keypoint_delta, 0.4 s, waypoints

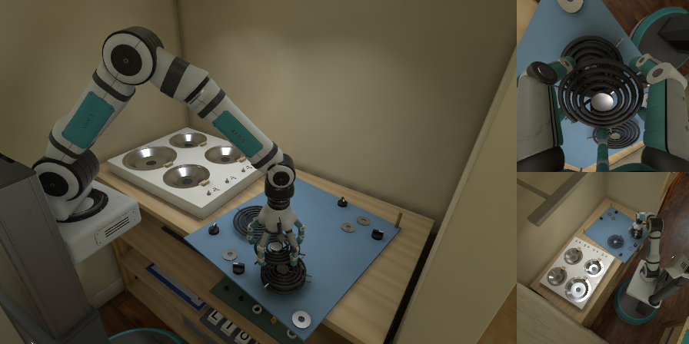R 63 639 659, 0 100 0, -61 0 79, 129, tips 0 -73 147, 69 -23 147, 42 58 147, -43 58 147, -70 -23 147. Base. Camera 761, 1 51 86, 100 -2 0

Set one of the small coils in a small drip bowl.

R404490629443499488548499509t500524500i465511498m478470498r521471498l535511498 B500500500
